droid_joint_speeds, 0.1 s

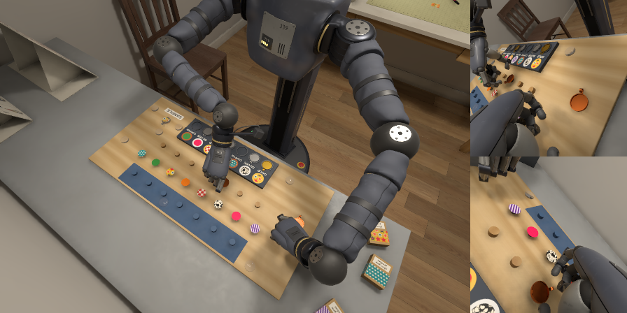R joints 78 4 -94 86 45 -65 65, 529 141 857, 0 0 -100, 88 48 0, 27, tips 16 18 107, 16 76 108, 6 43 74, -10 40 66, -21 39 60. L joints 83 50 -100 48 130 -92 -119, 541 408 855, 0 0 -100, 39 92 0, 27, tips 16 -18 107, 16 -76 108, 6 -43 74, -10 -40 66, -21 -39 59. Torso joints 660. Base. Camera 785 420 1582, -41 -36 -84, -67 74 1

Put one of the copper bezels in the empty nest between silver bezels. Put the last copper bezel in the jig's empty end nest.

[0.00, 0.00, 0.00, 0.00, 0.00, 0.00, 0.00, 0.72, 0.000, 0.000, 0.000, 0.000, 0.000, 0.000, 0.000, 0.000, 0.000, 0.000, 0.000, 0.000, 0.000, 0.000, 0.000, 0.08, 0.40, 0.04, 0.68, -0.07, 0.13, 0.26, 0.72, 0.000, 0.000, 0.000, 0.000, 0.000, 0.000, 0.000, 0.000, 0.000, 0.000, 0.000, 0.000, 0.000, 0.000, 0.000, 0.000, 0.000, 0.000, 0.00]
